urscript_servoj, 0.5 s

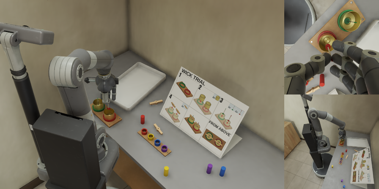R joints 9 -13 17 138 -9 56 -26, 384 61 157, 12 3 -99, 96 26 12, 0, tips 0 -13 175, 30 9 177, 0 10 178, -30 8 177. Torso joints 656. Base. Camera -742 -513 1339, 70 24 -68, 33 -94 1
servoj([0.1572, -0.2309, 0.3008, 2.4135, -0.1488, 0.9687, -0.4496])
rq_move(255)
set_thumb([0.000, -0.013, 0.175])
set_index([0.030, 0.009, 0.177])
set_middle([0.000, 0.010, 0.178])
set_ring([-0.030, 0.008, 0.177])
set_torso([0.656])
set_base([0.000, 0.000, 0.0000])

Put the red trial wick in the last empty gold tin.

servoj([0.1556, -0.2214, 0.2998, 2.4405, -0.1330, 0.9224, -0.4387])
set_thumb([0.000, -0.010, 0.174])
set_middle([0.000, 0.006, 0.177])
set_base([0.000, 0.000, 0.0002])
